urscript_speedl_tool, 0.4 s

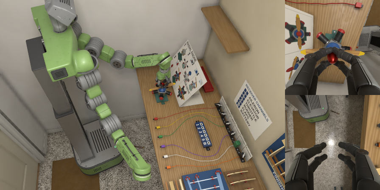R -23 1317 394, -6 97 25, 97 0 24, 30, tips 18 -23 146, 18 23 147, -18 23 147, -18 -23 147. L 133 1223 983, 1 100 0, -95 1 -31, 0, tips 19 5 145, 18 -5 145, -18 -5 145, -18 6 145. Base. Camera 2195, -1 81 59, 100 1 0

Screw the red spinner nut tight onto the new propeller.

speedl(in_tool([0.000, 0.000, 0.000, 0.00, 0.00, 0.00]), a=5) # right
rq_move(193) # right
set_thumb([0.000, 0.000, 0.000]) # right
set_index([0.000, 0.000, 0.000]) # right
set_middle([0.000, 0.000, 0.000]) # right
set_ring([0.000, 0.000, 0.000]) # right
speedl(in_tool([0.000, 0.000, 0.004, 0.00, 0.00, 0.00]), a=5) # left
rq_move(255) # left
set_thumb([0.000, 0.000, 0.000]) # left
set_index([0.000, 0.000, 0.000]) # left
set_middle([0.000, 0.000, 0.000]) # left
set_ring([0.000, 0.000, 0.000]) # left
set_base([0.000, 0.000, 0.000])
